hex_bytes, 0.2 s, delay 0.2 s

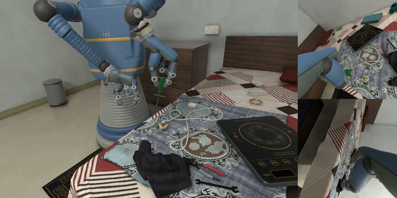R -148 411 890, 8 46 -88, 99 9 14, 33, tips 27 34 198, 27 116 200, 11 70 120, -19 65 107. L 43 268 775, -15 99 8, -99 -14 -8, 4, tips 26 -54 198, 29 -96 201, 11 -71 102, -19 -68 91. Camera 518, -3 41 91, 100 6 0

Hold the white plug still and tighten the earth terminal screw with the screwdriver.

7C5A4285F823816809C818008008008008008008008008008008008007F78037F27F6914686FFF800800800800800800800800800800800800
